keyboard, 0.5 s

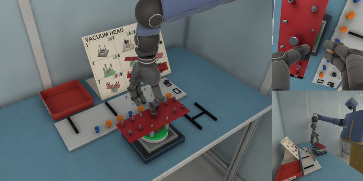R 36 609 688, 1 100 -1, -75 1 66, 33, tips 0 -31 177, 15 24 178, -15 24 178. Base. Camera 755, 0 63 78, 100 0 0

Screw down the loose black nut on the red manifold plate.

> d33 f1 w25 x9 thumb 0 3 0
